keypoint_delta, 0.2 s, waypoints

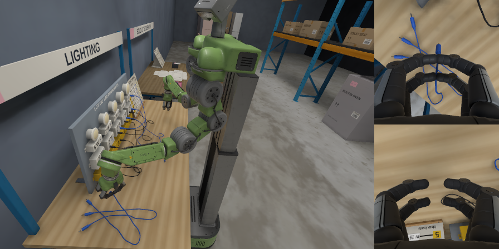R -100 717 1349, 0 100 0, -17 0 -99, 22, tips 18 -19 131, 18 19 131, -18 19 131, -18 -20 131. L -278 719 511, -20 96 19, 71 1 70, 0, tips 19 4 131, 18 -5 131, -18 -7 131, -18 7 131. Base. Camera 1636, 5 54 84, 100 -10 0

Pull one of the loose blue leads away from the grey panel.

R500500501500500495501500503t500500500i500500500m500501500r500500500 L563472483516500507510500514t500484488i500525481m500525481r500476481 B500500500
